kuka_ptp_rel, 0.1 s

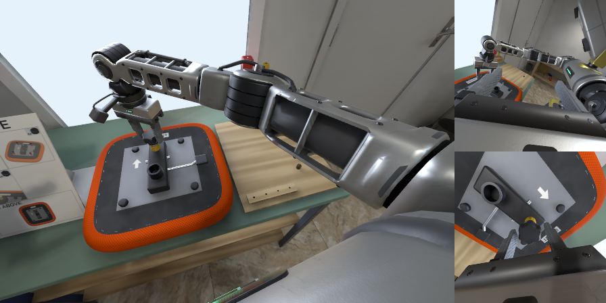R joints 78 -8 -74 45 69 -94 90, 535 50 152, 0 0 -100, 64 77 0, 55. L joints 1 44 48 122 -41 92 -24, 277 279 416, 21 -98 -7, -96 -22 17, 110. Torso joints 469. Base. Head -21 50. Camera 112 -28 518, 60 -23 -77, -36 -93 0

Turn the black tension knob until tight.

R: PTP_REL {A1 0.12, A2 0.08, A3 -0.26, A4 0.11, A5 0.31, A6 0.09, A7 -11.80}
